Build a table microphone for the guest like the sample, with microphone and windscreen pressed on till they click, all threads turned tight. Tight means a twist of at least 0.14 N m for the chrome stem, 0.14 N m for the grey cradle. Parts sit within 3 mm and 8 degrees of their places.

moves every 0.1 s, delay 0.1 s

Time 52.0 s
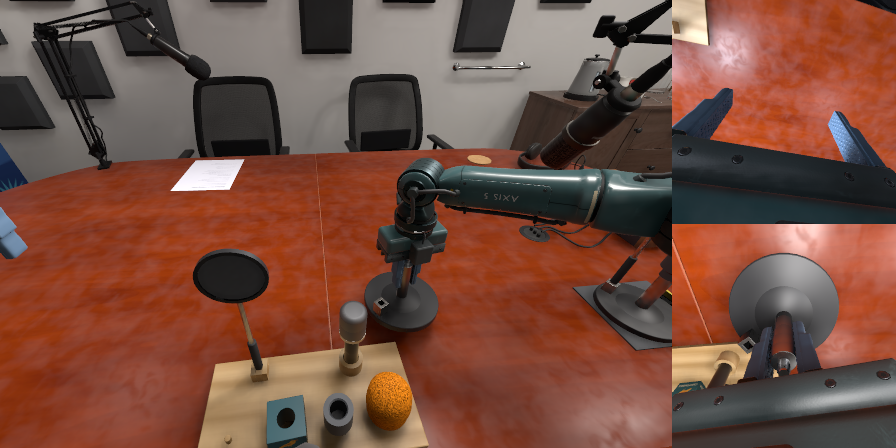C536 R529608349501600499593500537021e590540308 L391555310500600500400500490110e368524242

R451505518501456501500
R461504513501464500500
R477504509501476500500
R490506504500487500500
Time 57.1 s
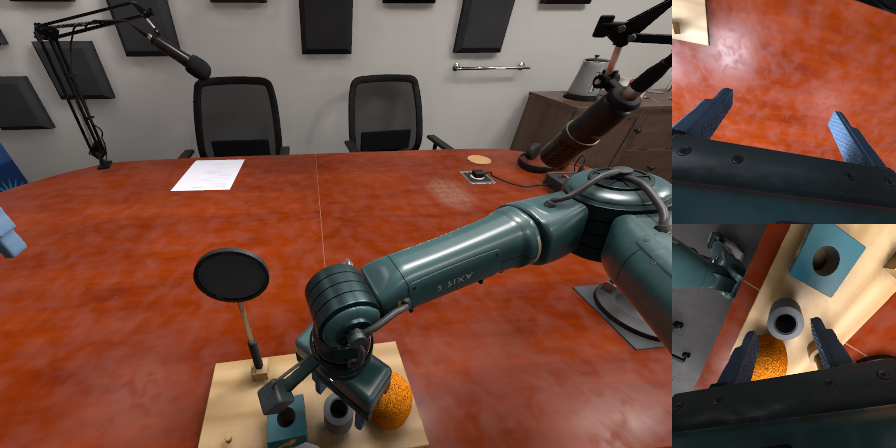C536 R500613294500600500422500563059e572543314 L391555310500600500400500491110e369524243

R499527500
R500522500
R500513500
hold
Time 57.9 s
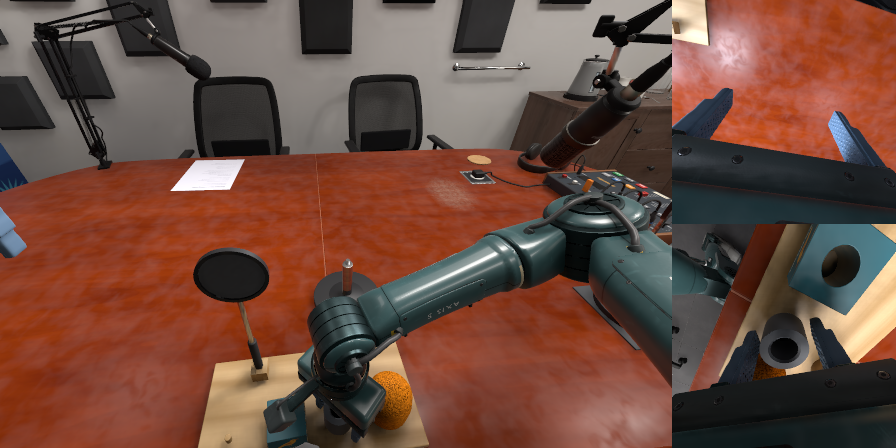C536 R500624294499600500423499563053e571550314 L391555310500600500400500490110e369524243

R500500500500500500460
R500500500500500500490
R500500500500500500490
R500500500500500500490
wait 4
R500492500
R500482500
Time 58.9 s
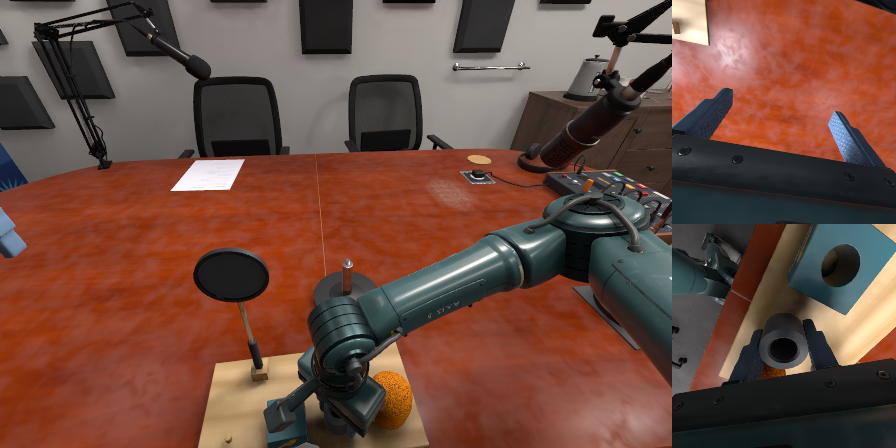C536 R500624294499600500423499563042e571550314 L391555310500600500400500490110e369524243

R499468501500498500500
R498455504500494501500
R496445510499489501500
R495440517497484501500e505465497
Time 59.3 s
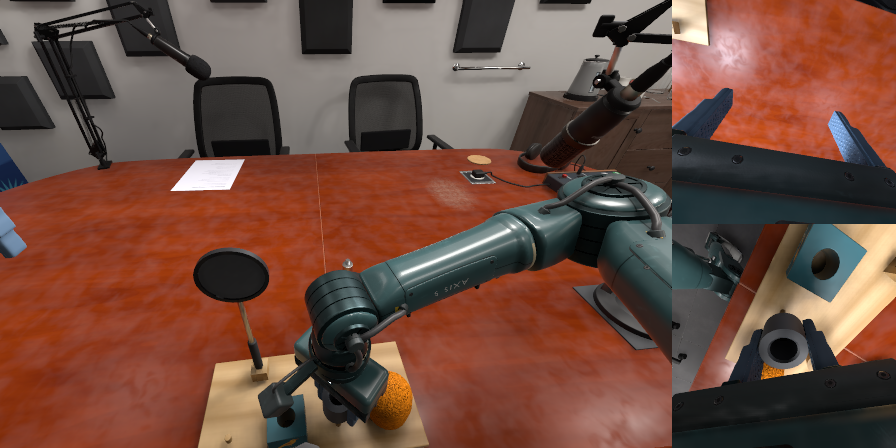C536 R500611295498600500420499560042e572543314 L391555310500600500400500491110e369524243

R494440526497478501500
R494444534497472501500
R497453544498467500500
R500464554499462500500
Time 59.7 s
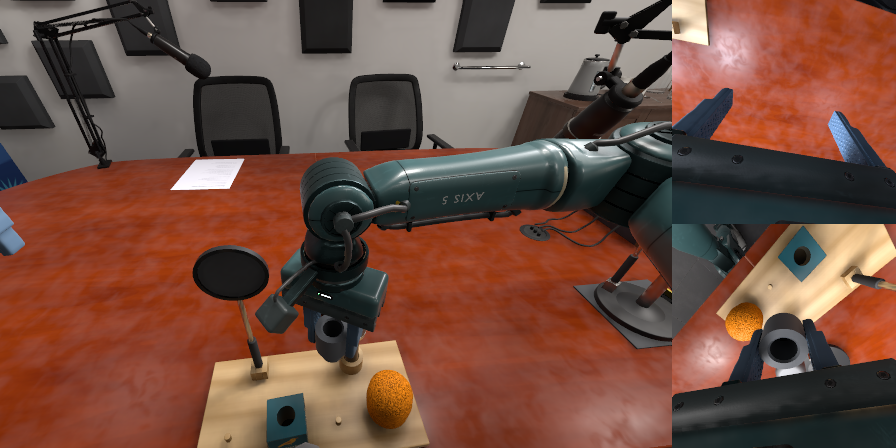C536 R497586305498600496406499534042e574530313 L391554310500600500400500490110e369523243

R505481561501460500500
R509495565502461500500
R512509566503463500500e493507503
R514518563504466500500e493508503
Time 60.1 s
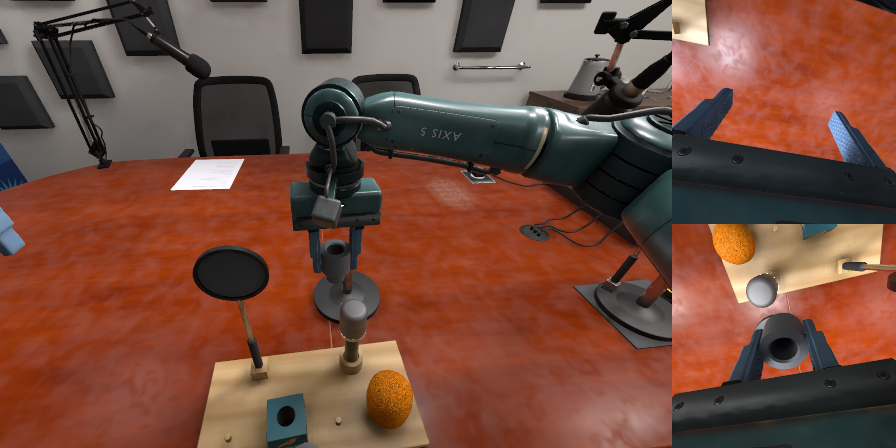C536 R499576330500600495402499479042e571529313 L391554310500600500400500491110e369523243

R513525557504471501500
R512529549503476501500
R508527532502484500500
R503521516502491500500
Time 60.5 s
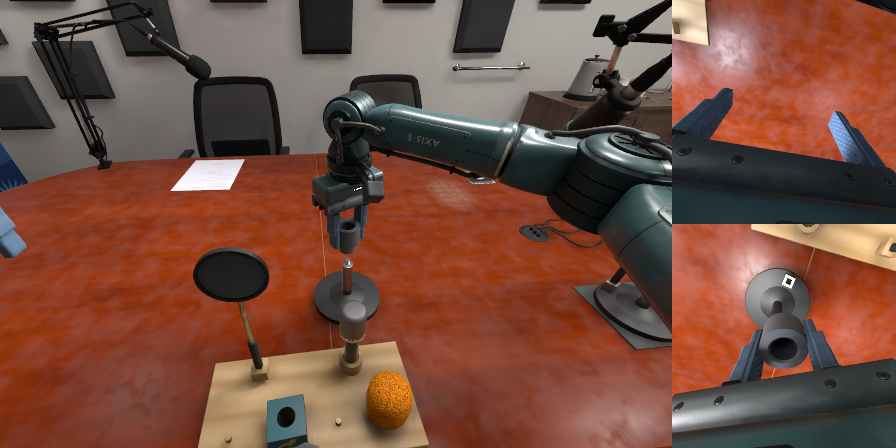C536 R504586354500600498420499440042e568535315 L391555310500600500400500490110e369524243

R501512506501496499500
hold
hold
hold
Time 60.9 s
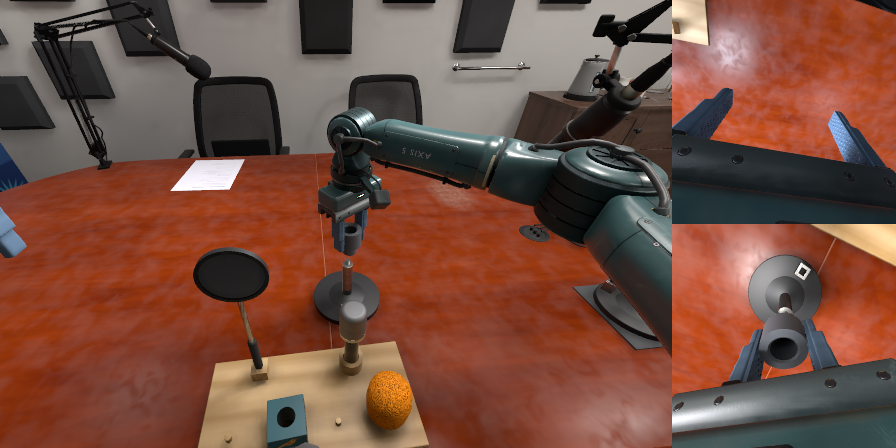C536 R505591358500600499425500434042e566538315 L391555310500600500400500490110e369524243

R499505500501500501500
R498509500
R498510500
R499509501
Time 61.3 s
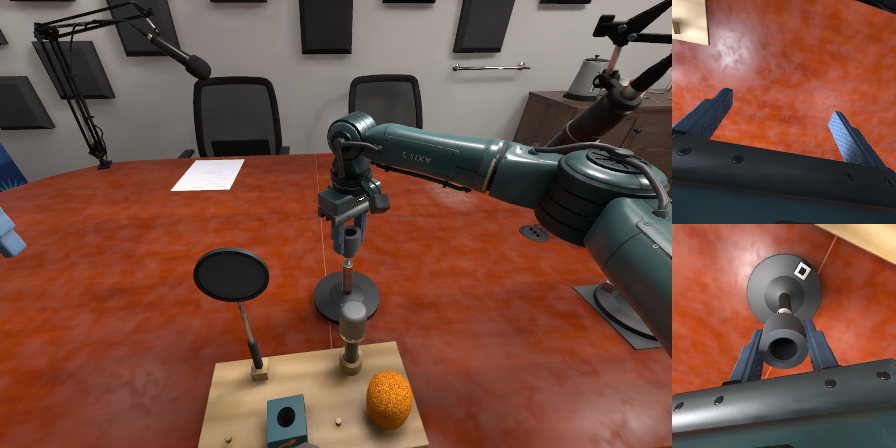C536 R505593358500600500425500434042e567539315 L391555310500600500400500490110e369524243

R499509500
R500508500
R500507500
R500506500
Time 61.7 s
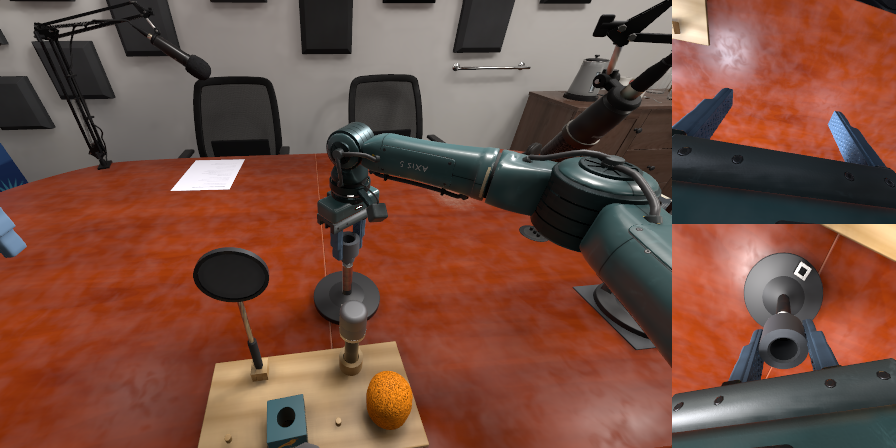C536 R504597358499600500425500434042e566540315 L391555310500600500400500491110e369524243

hold
R500501500
hold
hold
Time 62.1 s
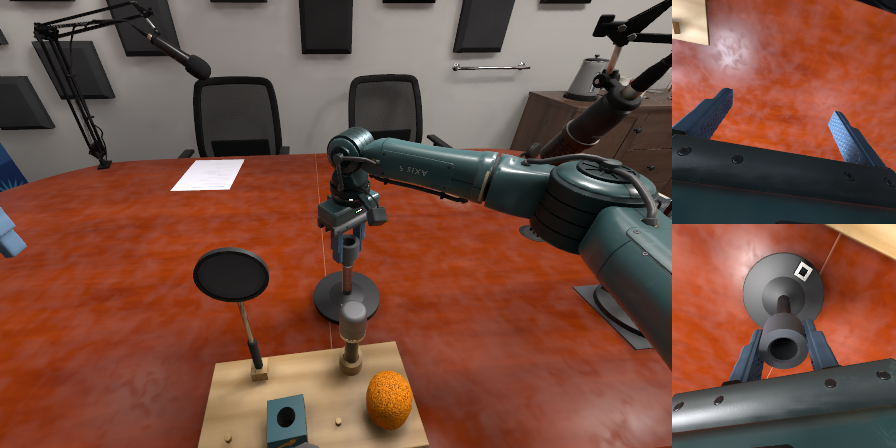C536 R504599358499600500425499434042e566541315 L391555310500600500400500491110e369524243

R500501500500510500500
R500501500500529500500
R500502500500544500500
R500502500500549500500
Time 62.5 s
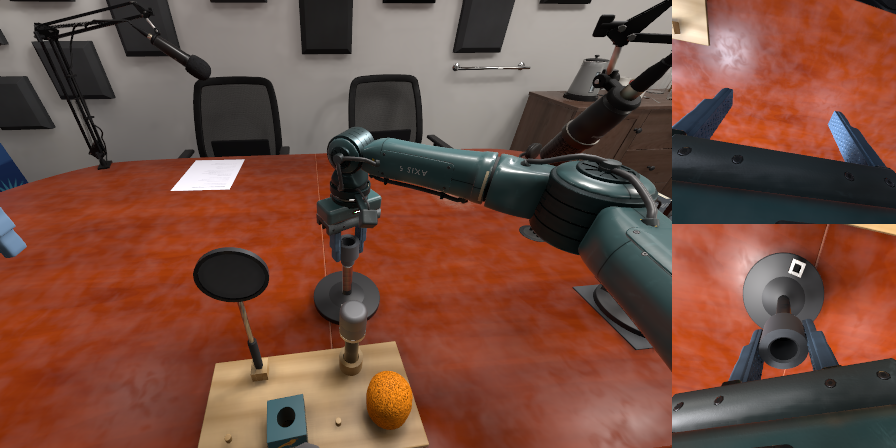C536 R504599358499600500410499457042e566541315 L391555310500600500400500491110e369524243

R500502500499549500500
R500502500499549500500
R500502500500549500500
R500502499500549500500
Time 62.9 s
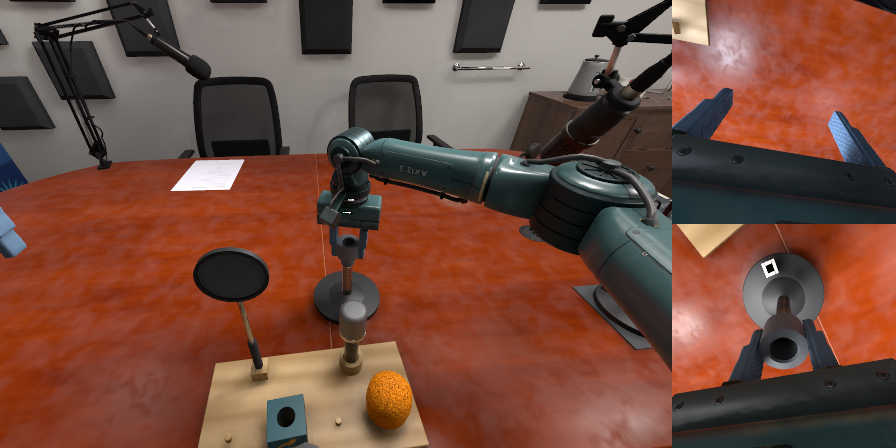C536 R504599358500600500404500526042e566541315 L391555310500600500400500490110e369524243

R500503499499549501500
R500503500499549501500
R499502500499550501500
R499502500500550501500
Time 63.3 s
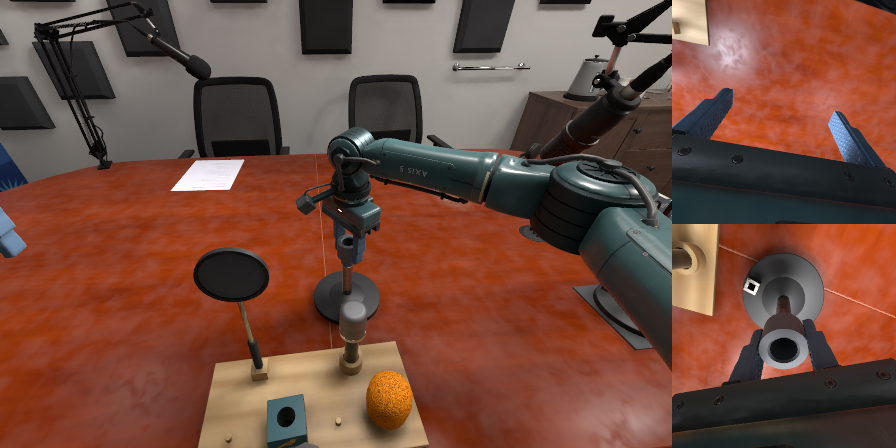C536 R505599358500600500444500583042e567541315 L391555310500600500400500490110e369524243

R499502499500549501500
R499502500500549501500
R499502500500549501500
R499502500500549501500
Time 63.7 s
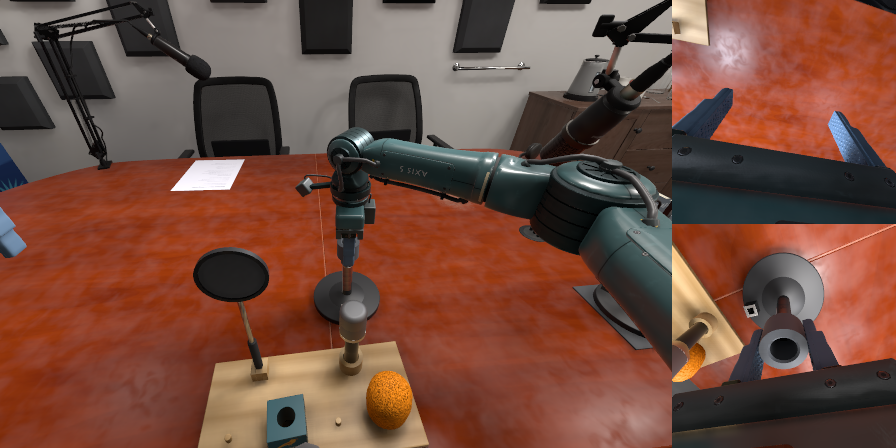C536 R505599358500600500512500599042e567541315 L391555310500600500400500490110e369524243

R499502500500549501500
R499502500500549501500
R498502500500550501500
R498502500500549501500
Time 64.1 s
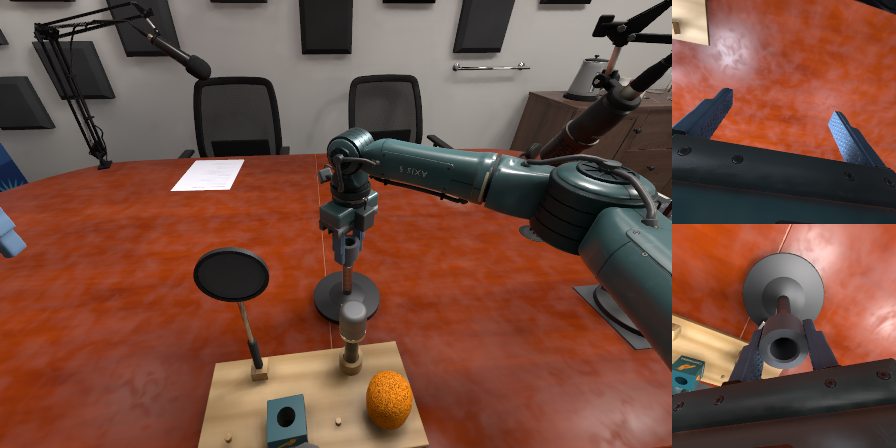C536 R505599358500600500574500567042e566541315 L391555310500600500400500490110e369524243

R499502501500549501500
R499502501500549501500
R499502501501550501500
R499502501501549501500
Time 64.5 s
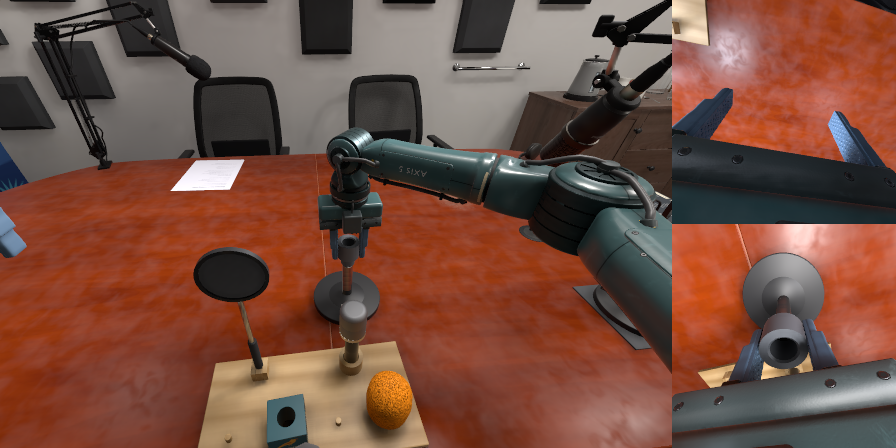C536 R504599358500600499600500501042e566542315 L391555310500600500400500491110e369524243

R499502501501549501500
R499502501501549501500
R499502501501549501500
R499502501501550500500
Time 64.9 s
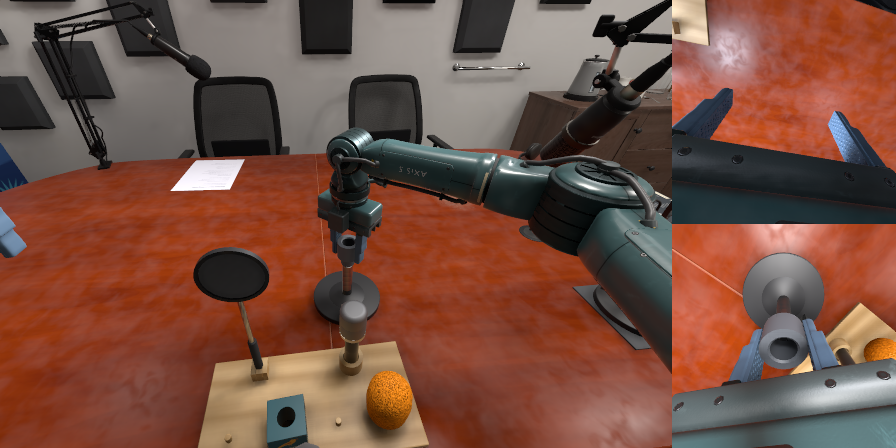C536 R504599358500600499577500436042e566542315 L391555310500600500400500491110e369524243

R499502501501550500500
R500502501501549500500
R500502501500548500500
R500502501500549500500
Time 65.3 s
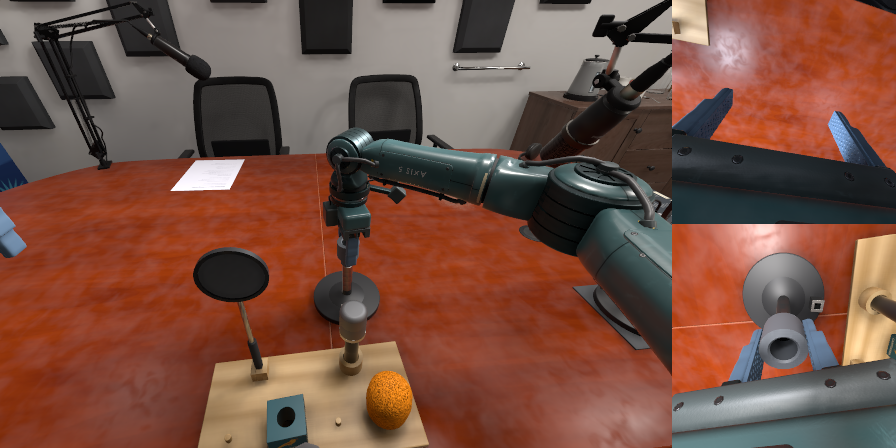C536 R504599358499600499515499401042e566542315 L391555310500600500400500491110e369524243

R500502501501542500500
R500502501501524500500
hold
hold
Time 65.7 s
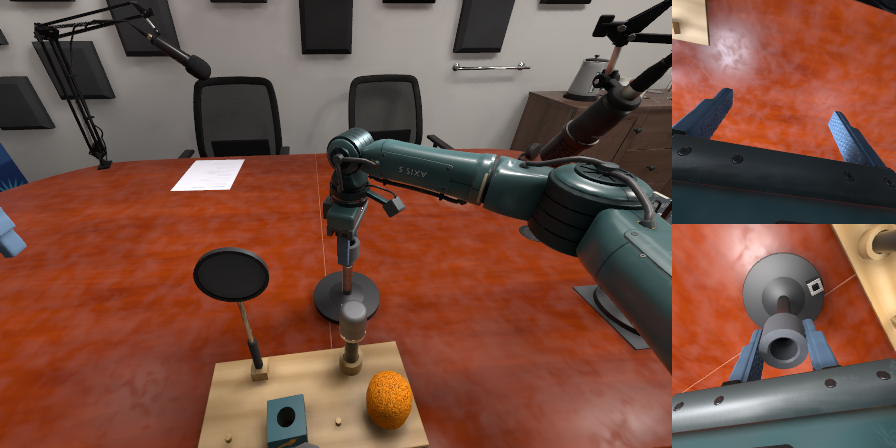C536 R504599358499600499468499405042e566542315 L391555310500600500400500490110e369524243

R500500500500500500500
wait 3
R500500500500500500510
hold
hold
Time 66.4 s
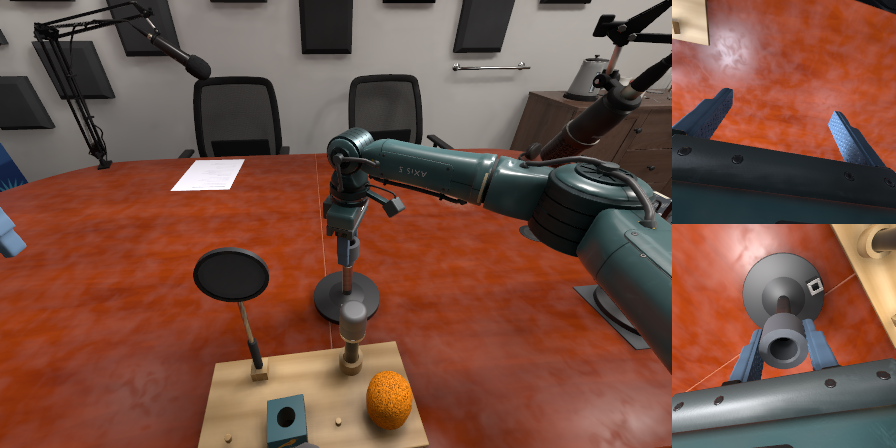C536 R504599358499600499468499405043e566542315 L391555310500600500400500490110e369524243

hold
hold
R500501500500485500500
R500502500501462500500
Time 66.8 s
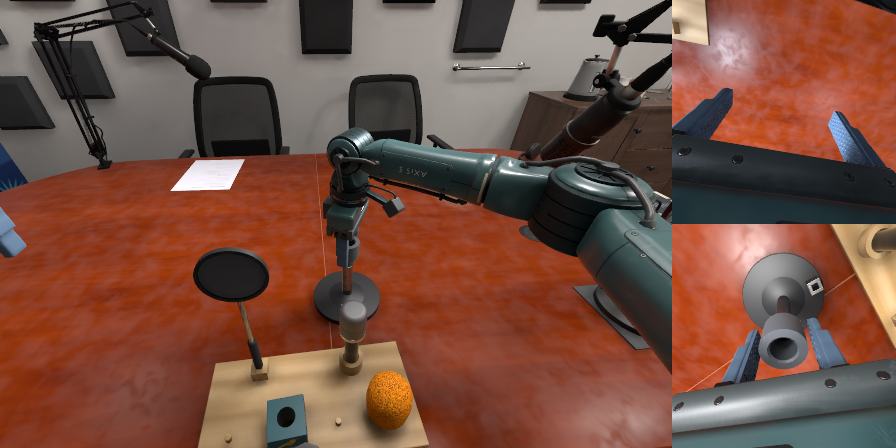C536 R504599358499600499470499405052e566542315 L391555310500600500400500491110e369524243

R500502500501448500500
R500501500500444500500
R500500501500442500500
R500500500500443500500
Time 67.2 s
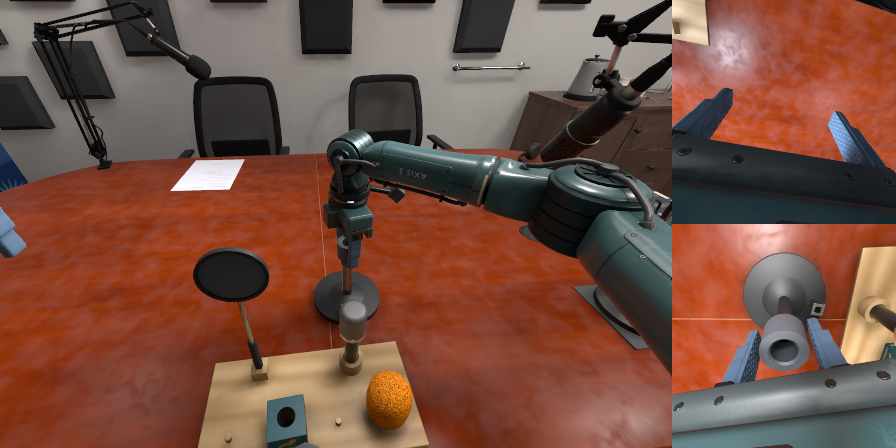C536 R504600358499600500542500409052e566542315 L391555310500600500400500491110e369524243

R500500500501443500500
R500500500501443500500
R500500500500443500500
R500500500500443500500
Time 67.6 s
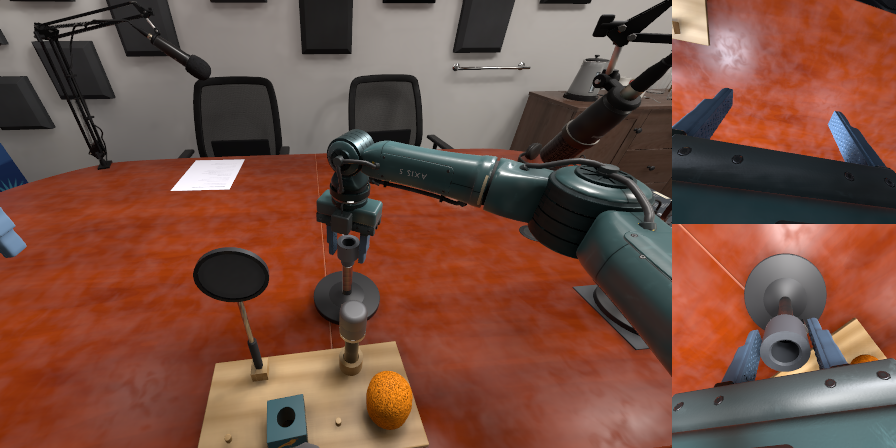C536 R504600358499600500595501470052e566543315 L391555310500600500400500491110e369524243

R500500500500443500500
R501500500501443500500
R500500500501442500500
R500500500500443500500
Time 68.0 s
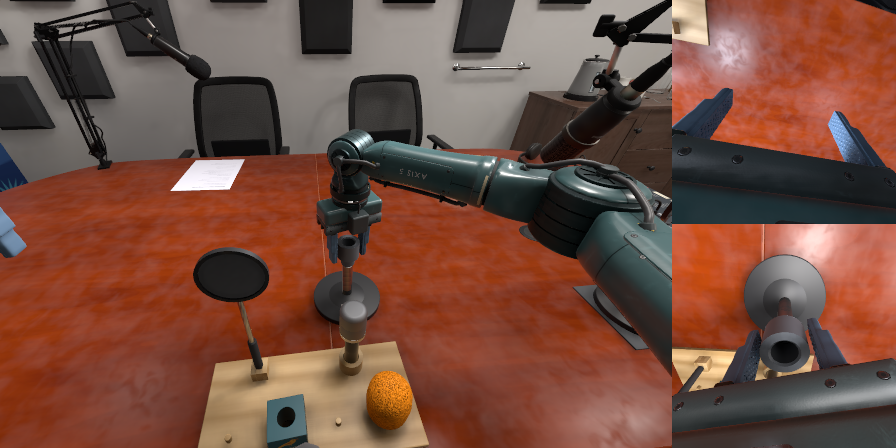C536 R504600358499600500586501551052e567543315 L391555310500600500400500490110e369524243

R500500500500443500500
R500500500500443500500
R500500500501443500500
R500500500501442500500
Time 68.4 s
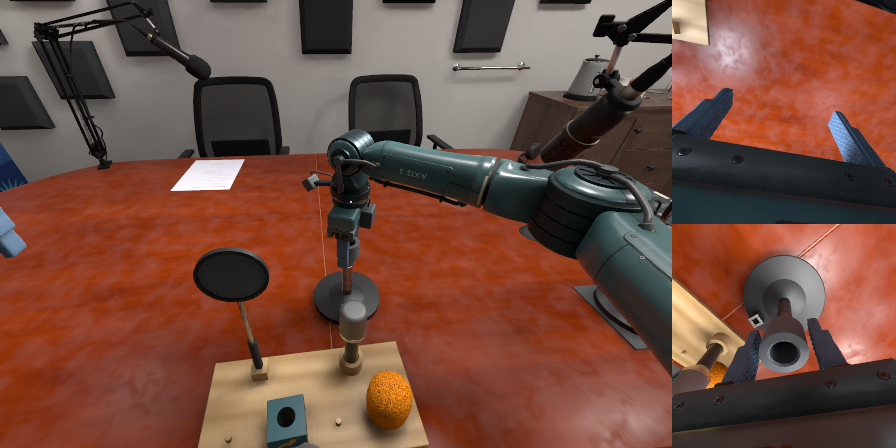C536 R504600358499600500521501598052e566543315 L391555310500600500400500490110e369524243

R501500500500442500500
R500500500500443500500
R500500500500443500500
R500500500501443500500
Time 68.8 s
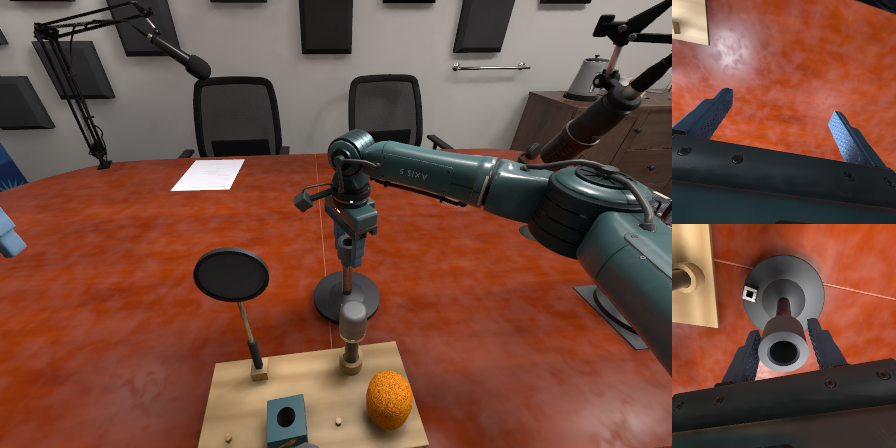C536 R504600358499600500441500581052e567543315 L391555310500600500400500490110e369524243

R500500500501443500500
R500500500500444500500
R500500500500443499500
R500500500500443499500
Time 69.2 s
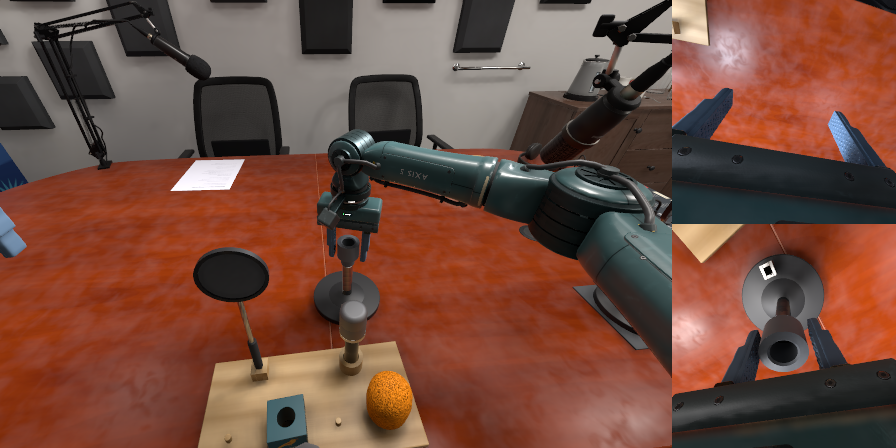C536 R504600358499600500401499512052e567543315 L391555310500600500400500490110e369524243

R500500500500442500500
R500500500500442500500
R500500500500457500500
R500500500500480500500
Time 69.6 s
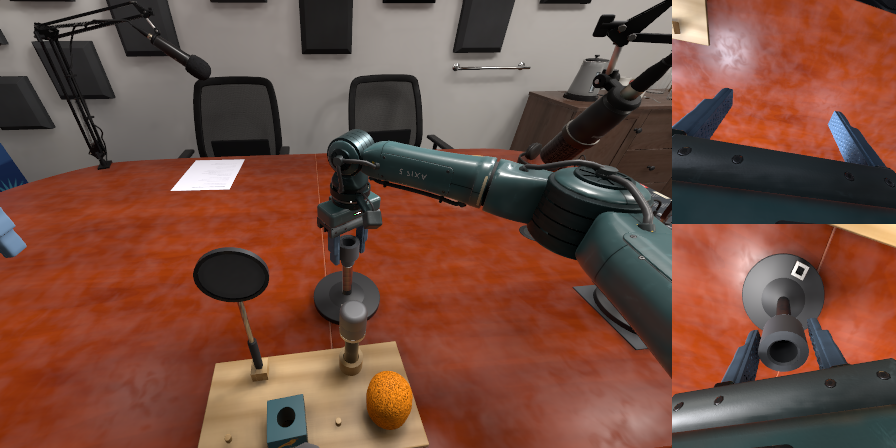C536 R504600358499600500424499435052e566543315 L391555310500600500400500491110e369524243

hold
R500500500500500500460
R500500500500500500460
R500500500500500500460
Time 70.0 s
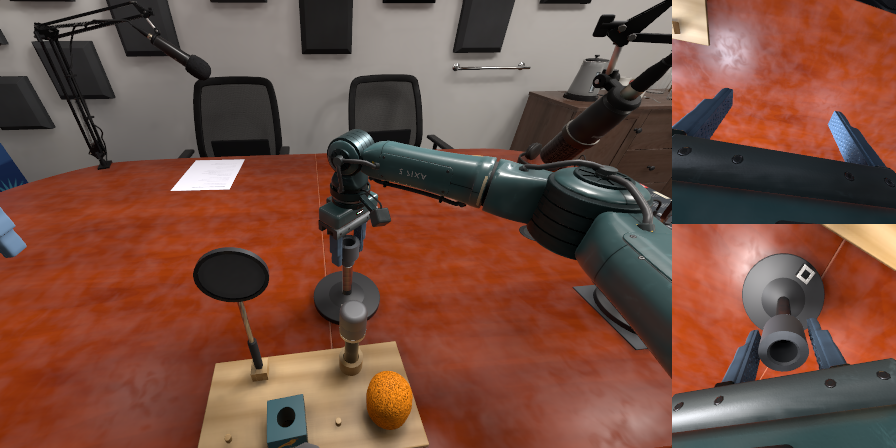C536 R504600358499600499430499428047e566543315 L391555310500600500400500491110e369524243

R500500500500500500460
R500500500500501500490
R500500500500515500490
R500500500500537500490
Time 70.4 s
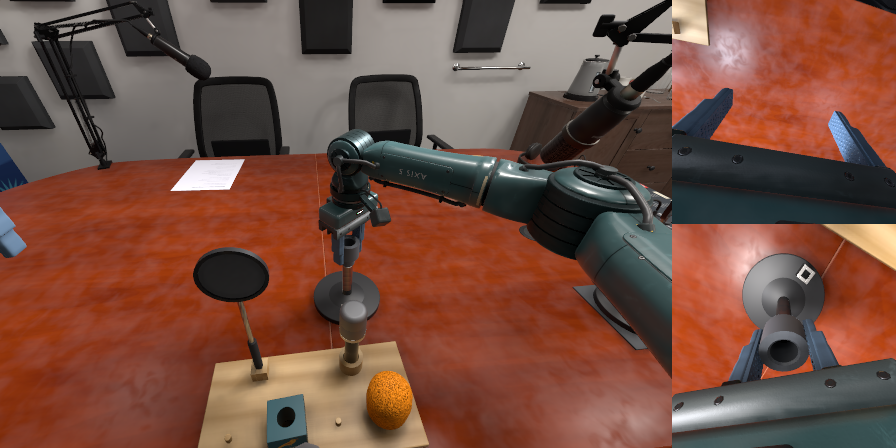C536 R504600358499600499428499430042e566543315 L391555310500600500400500491110e369524243

R500500500500552500500
R500500500500556500500e501496500
R500500500500556500500
R500500500500558500500
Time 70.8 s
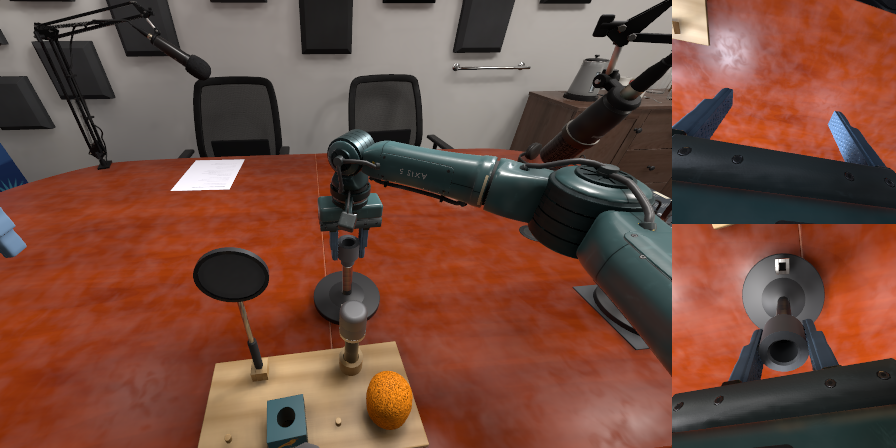C536 R504600358499600500400499496042e566543315 L391555310500600500400500490110e369524243

R500500500500558500500
R500500500500557500500
R500500500500557500500
R499500500500557500500
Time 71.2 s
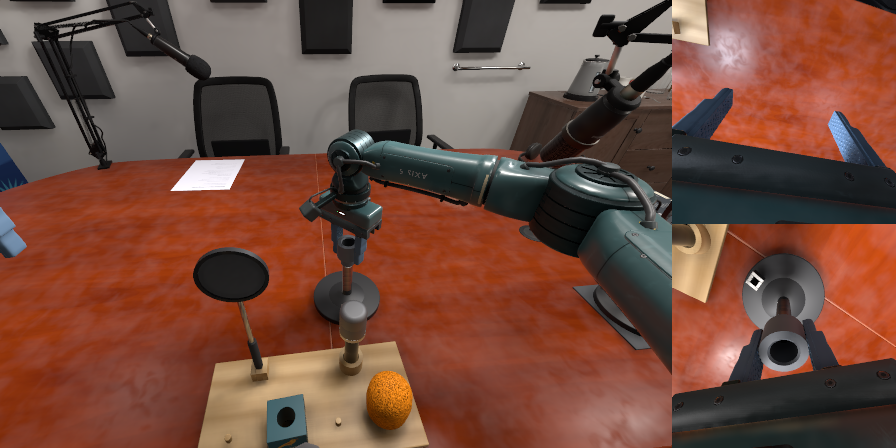C536 R504600358500600500430500571042e567542315 L391555310500600500400500491110e369524243

R499500500499557501500
R499500500500558501500
R499500500500558501500
R499500500499558501500
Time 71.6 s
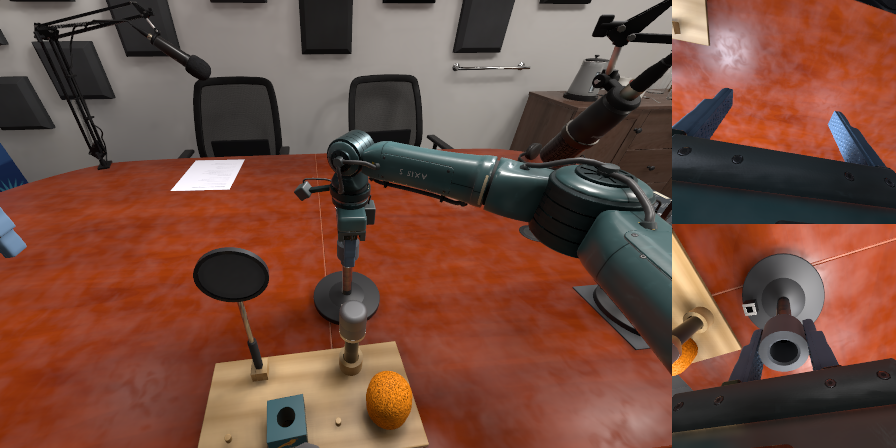C536 R504600358500600500506500600042e567542315 L391555310500600500400500490110e369524243

R499500500500557501500
R499500500500557501500
R499500501500557501500
R499500501500557501500
